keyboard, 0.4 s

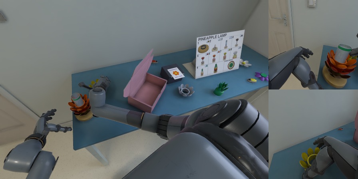R -237 580 523, -56 70 44, 53 -10 84, 96, tips 19 -6 124, 30 111 120, 6 105 123, -19 112 118. L -355 557 269, 36 73 58, 79 10 -61, 96, tips 17 19 119, 30 -112 120, 6 -114 121, -19 -113 118. Base. Head -35 50. Camera 641, 0 77 64, 100 0 0

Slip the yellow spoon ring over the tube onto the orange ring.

R> d18 r74 s38 q10 x13
